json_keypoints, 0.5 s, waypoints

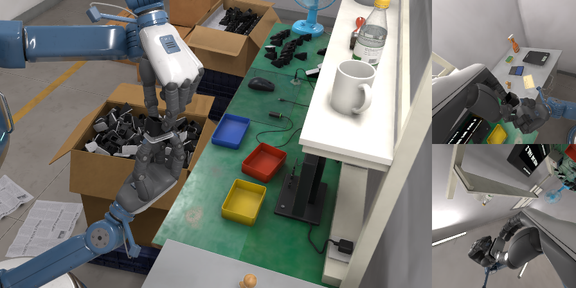R 597 -105 445, 9 9 99, 79 61 -12, 40, tips 21 35 177, 33 97 178, 9 97 178, -14 57 94, -31 56 85. L 603 -107 515, -11 -4 -99, -62 78 3, 12, tips 22 -43 176, 22 -88 178, 10 -64 89, -15 -60 79, -31 -60 72. Camera 655 -885 1091, 7 77 -64, 100 -6 4
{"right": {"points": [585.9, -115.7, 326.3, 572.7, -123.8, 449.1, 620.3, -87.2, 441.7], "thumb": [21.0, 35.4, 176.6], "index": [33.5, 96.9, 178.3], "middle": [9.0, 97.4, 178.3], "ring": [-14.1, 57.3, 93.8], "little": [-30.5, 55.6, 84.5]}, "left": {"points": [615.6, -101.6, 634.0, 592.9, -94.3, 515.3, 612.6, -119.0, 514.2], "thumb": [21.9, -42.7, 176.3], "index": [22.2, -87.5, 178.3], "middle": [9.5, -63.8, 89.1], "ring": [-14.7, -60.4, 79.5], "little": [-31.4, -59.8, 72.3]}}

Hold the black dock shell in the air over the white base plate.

{"right": {"points": [585.7, -116.1, 326.4, 572.4, -124.2, 449.2, 620.2, -87.4, 441.8], "thumb": [20.8, 35.1, 176.6], "index": [34.2, 97.8, 177.9], "middle": [9.5, 97.2, 177.9], "ring": [-14.2, 57.4, 94.5], "little": [-29.6, 55.9, 84.2]}, "left": {"points": [614.6, -102.2, 627.4, 595.3, -98.8, 508.6, 607.7, -114.5, 507.8], "thumb": [23.7, -66.7, 169.5], "index": [26.2, -64.1, 170.4], "middle": [9.5, -63.2, 89.4], "ring": [-15.0, -60.8, 78.9], "little": [-30.3, -58.8, 73.0]}}
